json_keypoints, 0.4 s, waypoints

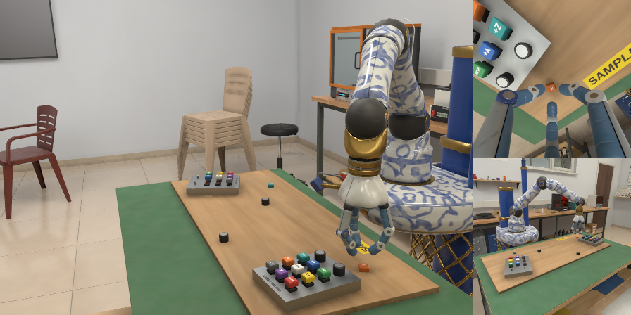R 443 381 63, 0 -1 -100, -96 -29 0, 28, tips 0 -22 147, 19 11 146, -19 11 147. Base. Camera 892 1092 462, -27 -93 -25, -96 28 -4
{"arm": {"points": [442.8, 382.2, 183.2, 466.2, 388.5, 63.3, 420.2, 374.5, 63.2], "thumb": [0.0, -21.8, 146.8], "index": [19.1, 10.6, 146.5], "middle": [-19.4, 11.3, 146.6]}, "base": [0.0, 0.0, 0.000]}

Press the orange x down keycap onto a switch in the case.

{"arm": {"points": [440.6, 389.7, 176.5, 463.5, 398.1, 56.6, 418.7, 381.7, 56.4], "thumb": [0.0, -20.9, 146.9], "index": [18.5, 10.8, 146.6], "middle": [-18.9, 10.9, 146.5]}}
